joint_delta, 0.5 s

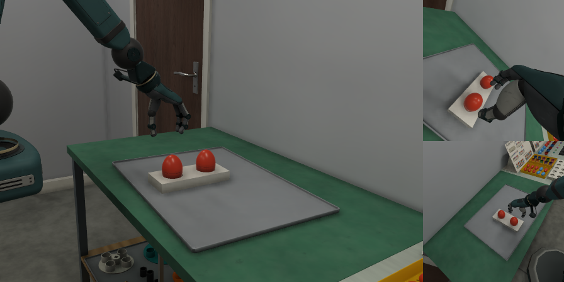R joints 7 3 136 3 0, 488 -40 167, 0 0 -100, 99 -13 0, 63, tips 15 7 124, 24 86 125, 6 86 125. Torso joints 599. Base. Camera -111 -878 440, 65 71 -28, 75 -67 3

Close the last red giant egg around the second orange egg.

R503419563520497501t500500500i500500500m500500500
